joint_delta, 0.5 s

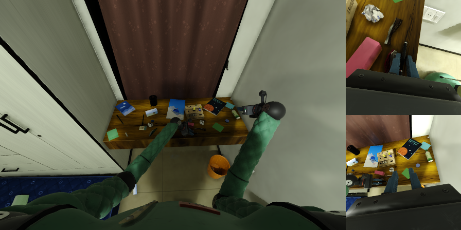R joints 9 -1 29 128 22 -95 -28, 665 -436 359, 73 10 -68, 14 -99 0, 29. L joints 20 3 -37 76 50 -65 -60, 710 -169 16, 4 -67 -74, -100 -5 0, 17. Torso joints 916. Base. Camera 138 -3 912, 65 -1 -76, -1 -100 0

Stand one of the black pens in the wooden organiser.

R501501500498500500500500 L501500499499499499502483
